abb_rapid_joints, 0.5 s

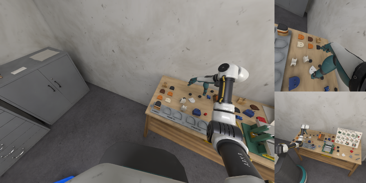R joints 46 23 75 47 -95 -43, 595 -323 192, 0 0 -100, 70 71 0, 96, tips 15 -12 123, 21 106 124, 4 106 125, -12 107 122, -29 105 102. Torso joints 388. Base. Camera 77 10 687, 64 13 -76, 19 -98 -1
MoveAbsJ [45.5,22.6,75.4,46.9,-95.3,-42.9], vmax, fine, tool0;
g_MoveTo 96.0;
Set_thumb [15.2,-12.4,122.6];
Set_index [21.0,105.9,124.1];
Set_middle [4.4,106.4,124.8];
Set_ring [-12.4,106.6,121.6];
Set_little [-28.6,104.8,101.8];
Set_torso [388.0];
Set_base [0.0,0.0,0.0];

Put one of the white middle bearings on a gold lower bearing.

MoveAbsJ [37.3,22.0,85.8,41.2,-90.8,-29.0], vmax, fine, tool0;
g_MoveTo 63.7;
Set_thumb [15.3,11.6,124.3];
Set_index [20.9,86.1,125.5];
Set_middle [4.4,85.5,124.9];
Set_ring [-12.3,86.7,121.6];
Set_little [-27.7,92.4,107.7];
Set_base [0.0,-0.1,0.0];
